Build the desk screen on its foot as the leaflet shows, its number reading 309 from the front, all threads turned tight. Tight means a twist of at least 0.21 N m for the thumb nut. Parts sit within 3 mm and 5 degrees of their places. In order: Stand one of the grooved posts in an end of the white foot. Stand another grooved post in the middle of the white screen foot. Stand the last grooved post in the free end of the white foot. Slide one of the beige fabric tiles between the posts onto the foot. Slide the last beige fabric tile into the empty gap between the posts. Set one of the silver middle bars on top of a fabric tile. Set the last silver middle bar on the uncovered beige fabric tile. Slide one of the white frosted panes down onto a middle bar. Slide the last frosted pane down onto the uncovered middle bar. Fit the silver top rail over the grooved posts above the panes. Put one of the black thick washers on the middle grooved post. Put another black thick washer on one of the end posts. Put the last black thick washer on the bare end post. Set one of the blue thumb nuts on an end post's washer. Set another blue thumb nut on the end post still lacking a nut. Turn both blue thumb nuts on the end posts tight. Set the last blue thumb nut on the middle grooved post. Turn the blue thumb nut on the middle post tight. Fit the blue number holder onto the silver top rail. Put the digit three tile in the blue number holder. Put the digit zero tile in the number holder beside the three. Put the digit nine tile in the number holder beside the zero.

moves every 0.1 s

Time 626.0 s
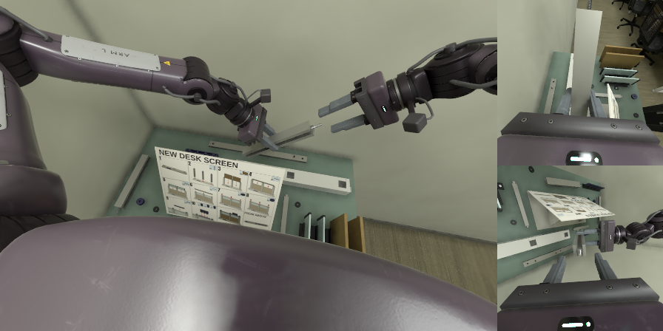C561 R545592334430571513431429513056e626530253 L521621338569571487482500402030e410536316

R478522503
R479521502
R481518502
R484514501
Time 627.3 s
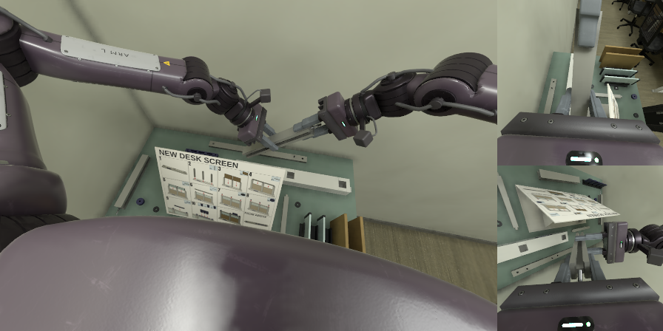C561 R533604336430570513431429513030e622533263 L521621338570571487482500402030e410536316

hold
hold
hold
L500499498500500500530
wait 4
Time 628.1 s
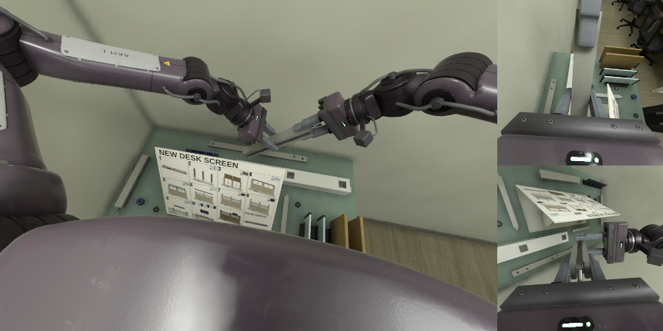C561 R533604336430570513431429513030e622533263 L521621338570571487482500402039e410537316

hold
hold
hold
R502499498499501500500e498497502
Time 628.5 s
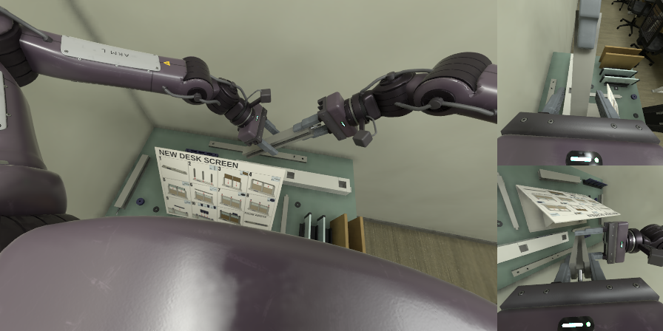C561 R533605336430571513431429513030e622533263 L521621338570571487482500402060e410537316

R505501498497503499500 L499500499
R510503498494506498500
R517506498491510496500
R524508498488513494500
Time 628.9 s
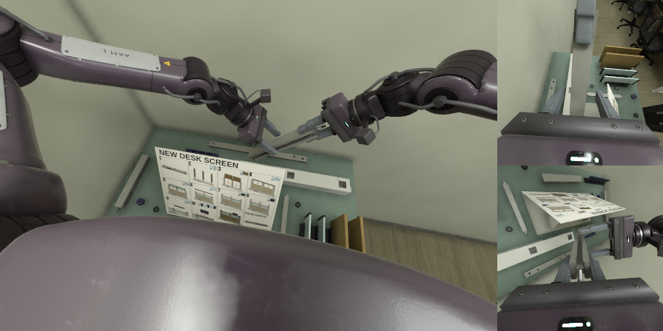C561 R538607335435575513429434526030e622532263 L521621338570571487482500402060e411537316

R528509497485516493500
R530510496485518493500
R531511496486519492500
R531511496486519492500 L496500499500499501500
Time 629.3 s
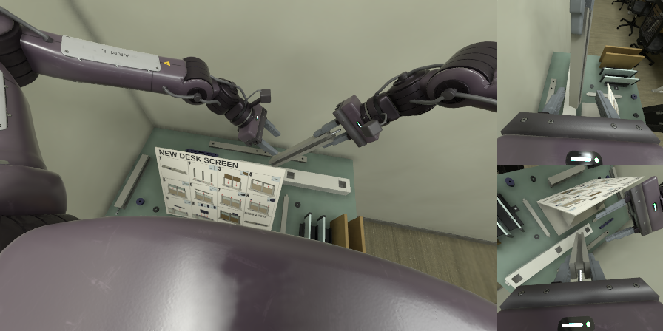C561 R551612335448585510433452557030e622531262 L521621338570571487482500402060e410537316

R530510497487519491500 L490503501499498502500
R531511497488520491500 L480507505496495504504
R530510497489521491500 L468512510494492506500e487507494
R530510496489521491500 L457517513492489508500e484511492
